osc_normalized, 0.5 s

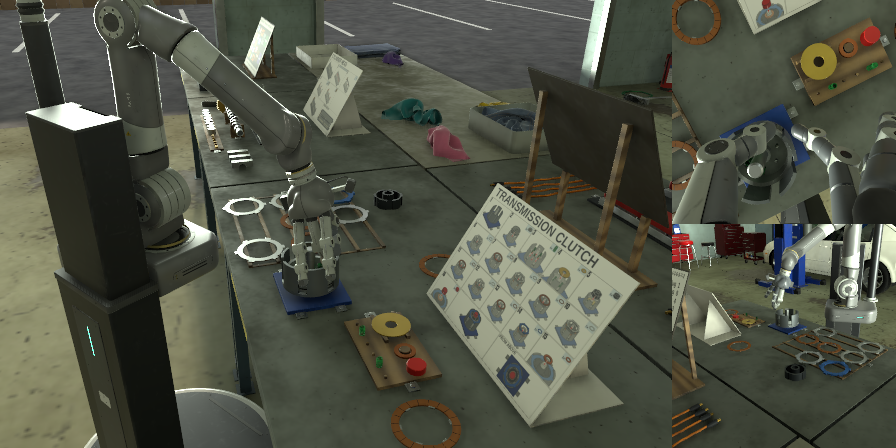R 223 -388 983, 15 -30 -94, -90 -44 0, 20, tips 0 -23 176, 30 121 160, 0 20 178, -30 122 159. Base. Camera -611 -1086 1601, 69 57 -45, 64 -77 0

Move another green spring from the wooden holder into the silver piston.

[-0.264, -0.554, -0.259, 0.000, 0.000, 0.000, 0.74, 0.000, 0.000, 0.000, 0.000, 0.006, -0.004, 0.000, 0.000, 0.000, 0.000, 0.000, 0.000, 0.000, 0.000, 0.000]
